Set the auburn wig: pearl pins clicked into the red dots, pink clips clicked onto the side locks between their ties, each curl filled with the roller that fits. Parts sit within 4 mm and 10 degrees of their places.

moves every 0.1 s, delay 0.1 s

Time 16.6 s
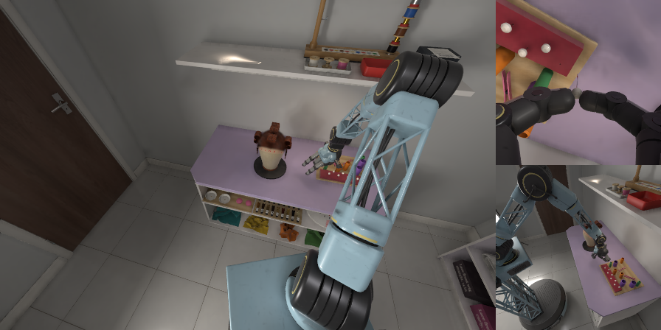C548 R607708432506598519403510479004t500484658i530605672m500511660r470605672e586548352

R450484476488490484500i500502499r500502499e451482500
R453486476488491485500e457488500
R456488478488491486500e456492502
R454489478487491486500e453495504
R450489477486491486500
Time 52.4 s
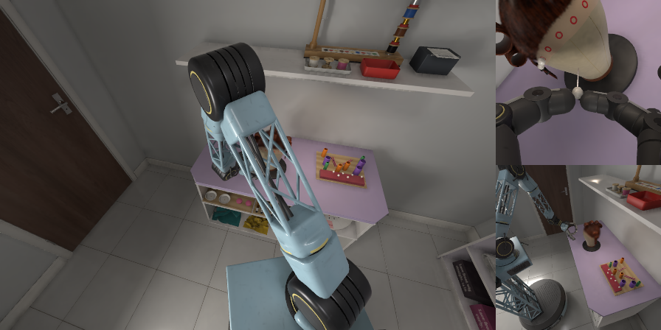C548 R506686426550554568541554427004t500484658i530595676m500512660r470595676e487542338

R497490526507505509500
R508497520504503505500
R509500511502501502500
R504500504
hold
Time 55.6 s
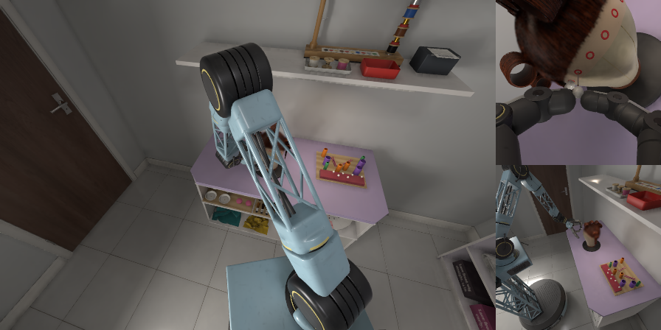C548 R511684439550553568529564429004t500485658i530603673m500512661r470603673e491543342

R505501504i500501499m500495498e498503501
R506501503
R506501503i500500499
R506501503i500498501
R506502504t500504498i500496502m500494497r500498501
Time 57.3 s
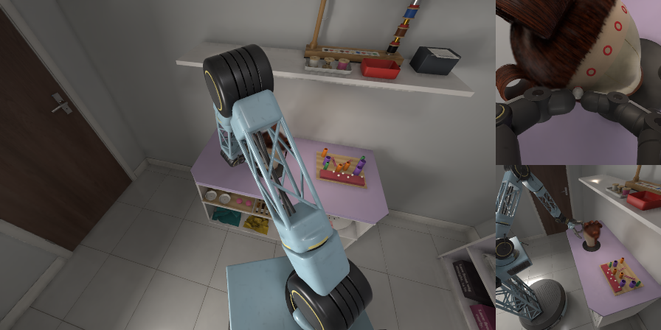C548 R516684442550553568528565429005t500485657i530595676m500512660r470595676e493545344

R503497468493500508500t500499499m500502500
R516498458491500511500t500500498i500504498m500503500r500504498
R532500457489500513500t500498500i500516491m500504500r500515492
R544502458487501515500i500520489r500520489
R550504463486501515500i500520488r500520488
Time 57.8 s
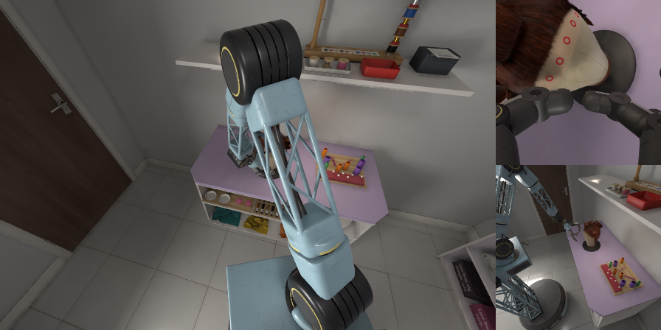C548 R522684425541568560519559421010t500482657i530599674m500515660r470599674e505532336

R553505468486500515500i500515489r500516489e546479486
R554507475487500515500i500510492r500510492e540486491
R554508481488500514500r500506494e533493497
R554509487488500513500r500504497
R553509492488500513500i500503497
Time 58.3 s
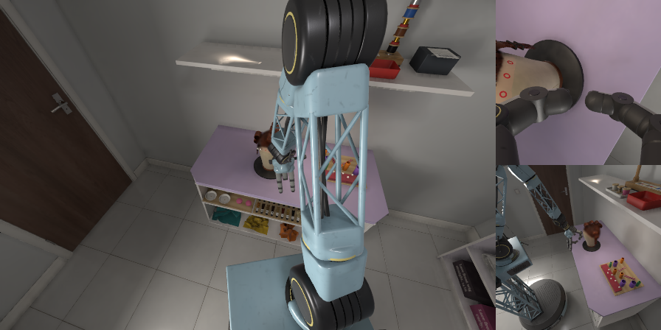C548 R548687409520589542504542409013t500481658i530622660m500517660r470622659e528522330

R555511498488500513500e528510520
R558513505488500513500
R561514511487500514500i500503497
R561514516487501515500
R557515518488501514500
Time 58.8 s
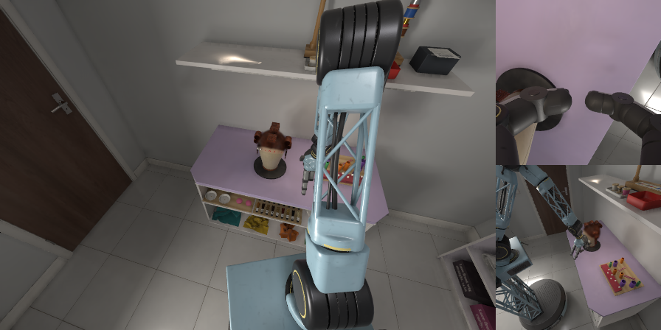C548 R578694409496598521496521402013t500481658i530621660m500517660r470625657e543530343

R551515519489500513500
R546514519491500511500
R543514520495500507500i500504496
R543515522498500504500
R546518526
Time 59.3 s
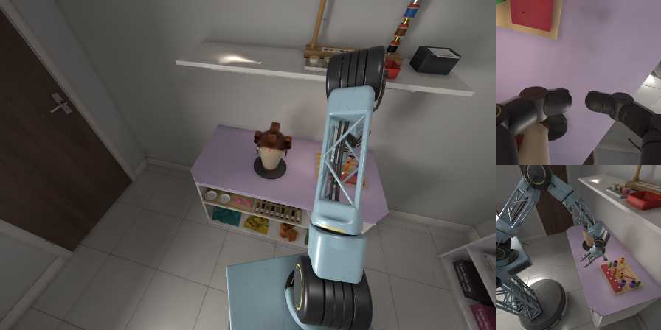C548 R606701419476597502493501400013t500481658i530622660m500517660r470625657e562552363

R546521528i500503497
R541522525
R532520521
R521520515
R512517509i500503497
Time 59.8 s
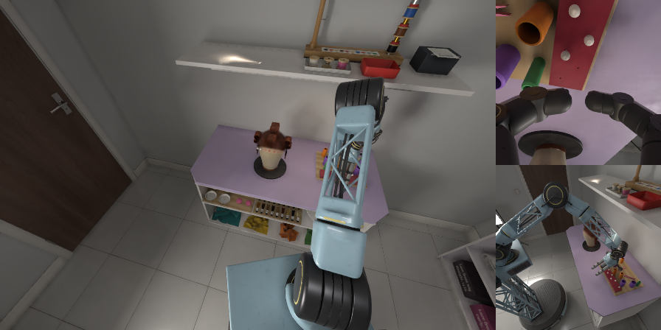C548 R628712432474596501493499400013t500481658i530621660m500517660r470625657e578573373

R504508504
hold
R499499500i500503497
hold
R500500500
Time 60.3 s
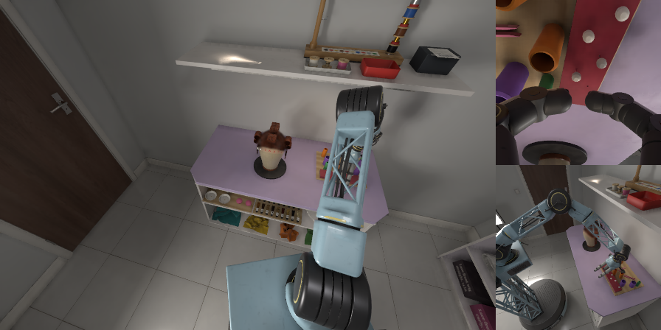C548 R632716434474597502493500400013t500481658i530620661m500517660r470625657e581577374

R500500500i500503497
R500507500
R500516501i500506494
R500518501i500507494
R499515500
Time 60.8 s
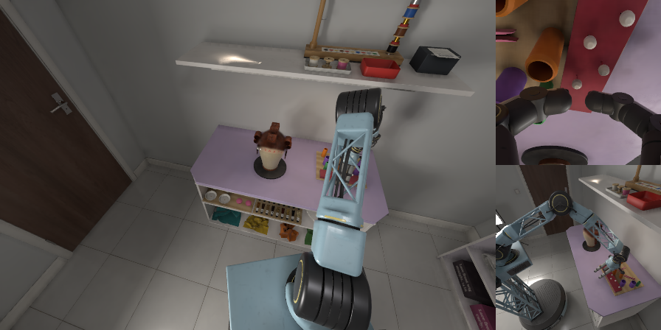C548 R632721435474597502493500400013t500481658i530618663m500517660r470625657e581580375

R499508500i500503497
Ri500503497
R500500500
Ri500503497
R500500500t500501500i500504496m500499500
Rt500504500m500496500
Rt500505500m500495500
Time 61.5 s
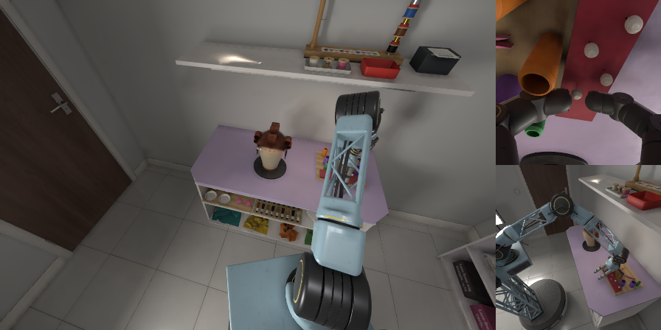C548 R631724435474597502493500400013t500481658i530620661m500517660r470625657e582582376

Rm500495500
Rt500504500m500495500
Rt500504500m500495500
Rt500500499i500504496m500498498
Rt500502497i500501499m500494496r500495505
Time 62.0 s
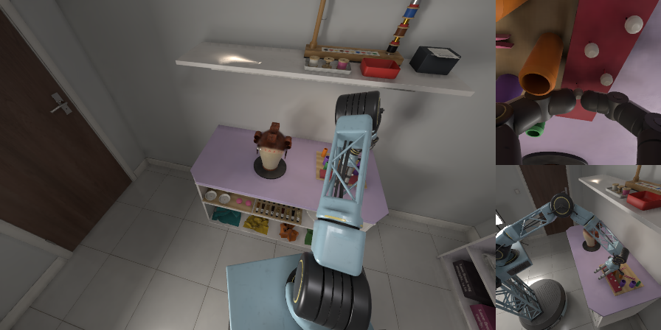C548 R632724435474597502493500400004t500485658i530620661m500512661r470625657e582582376

Rt500504496i500497502m500491494r500493506
R500493500i500494505r500493506
R500485500t500506497i500494505m500491495r500492506
R500480500i500496503r500492506
R499480499i500496502r500492506
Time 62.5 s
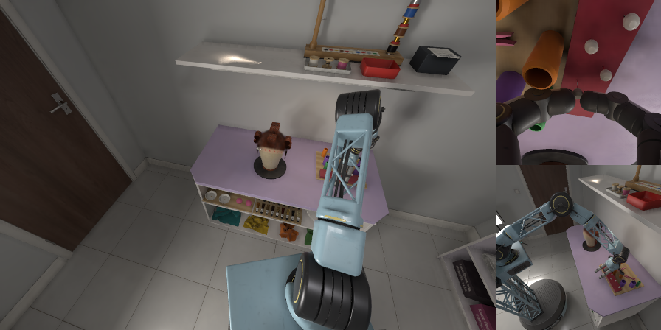C548 R631721435474597502493500400004t500485658i530613667m500512660r470617663e582580375

R494480497501499498500i500497502r500492505
R488479494503498496500i500498501r500492505
R477478489505497493500i500495503r500493504
R468478485507497492500i500495503r500492504
R458478481508496491500
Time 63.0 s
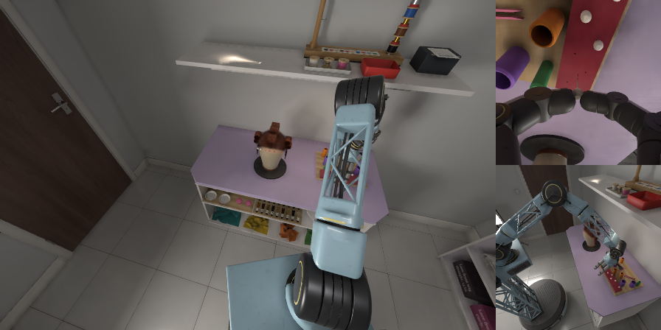C548 R626710432480598506496506400004t500485658i530608670m500512660r470605671e574567370

R452479479508495489500i500496502r500494503
R447481479508495489500r500494503
R445482479509496489500
R445483480509496488500i500497501
R444484481509495488500
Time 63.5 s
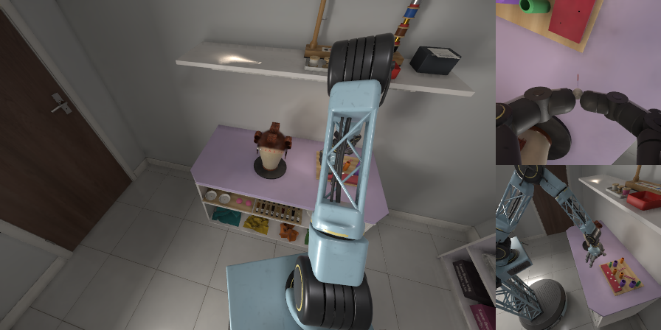C548 R601699422498597522506522403004t500485658i530601674m500512660r470596676e556540354

R442485484509495489500i500496501
R443485485509495489500i500496502
R443485488509496489500e494481474
R441485491509496489500e482487482
R440485495509495489500
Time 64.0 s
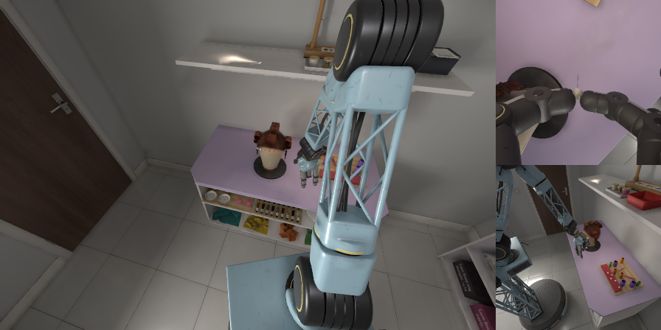C548 R570691414516590540521536409004t500485658i530596676m500512660r470595676e549525335

R441485498509495488500
R441485502510495488500
R441486505510495489500
R443486510510495489500
R444486515510496489500
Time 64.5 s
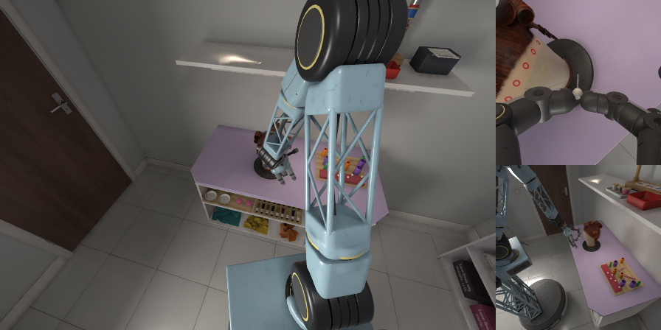C548 R538682414530577557539545419004t500485658i530595676m500512660r470595676e531522331

R449489519509496489500
R459493522508496490500
R476498524507497493500
R491503523505498495500
R499504516503498497500
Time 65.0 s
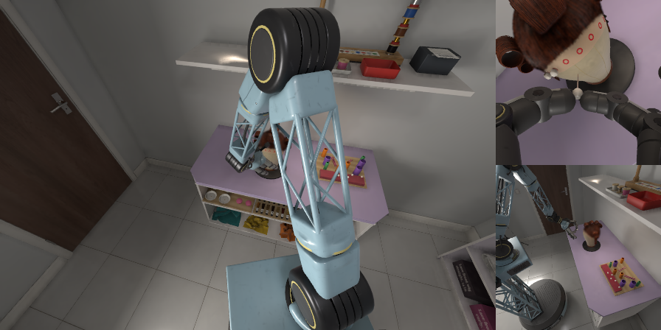C548 R515677424538560570553548430004t500485658i530595676m500512660r470595676e514529336

hold
hold
R501499500501500500500
hold
hold
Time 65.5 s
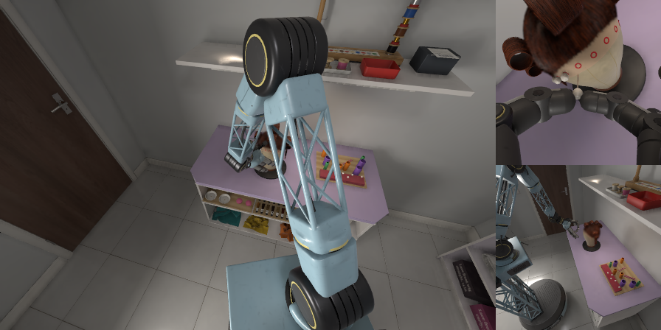C548 R514677429539557572555548432004t500485658i530595676m500512660r470595676e513532340

R501501500500500499500
R502501502501501498500
R503501504501502498500
R503501504501502499500
R503502504501501499500
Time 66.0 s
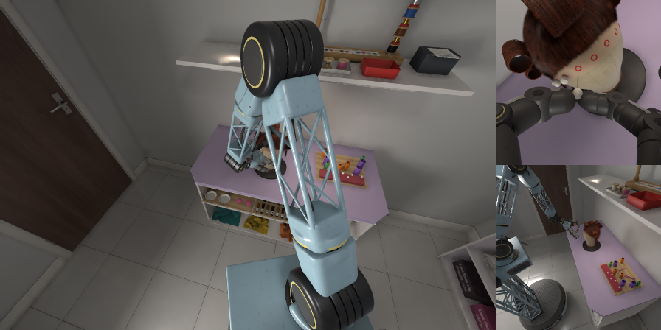C548 R515678429541556572555548432004t500485658i530595676m500512660r470595676e512533341

R503502504
R502502503
hold
R501500501
R501500501
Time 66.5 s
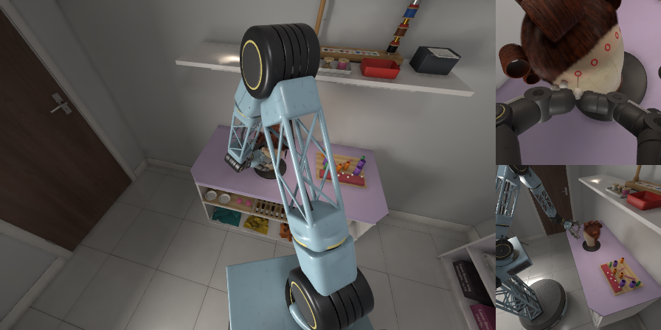C548 R516679431542555572555548432004t500485658i530595676m500512660r470595676e511535342

R501501501
R501501501
R501500501
R501500501
R502501502
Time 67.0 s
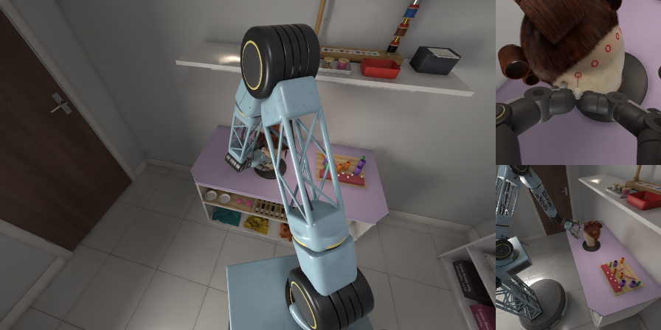C548 R517679432542555572555548432004t500485658i530595676m500512660r470595676e511535343

R503502503
hold
hold
R500500500
R501501502
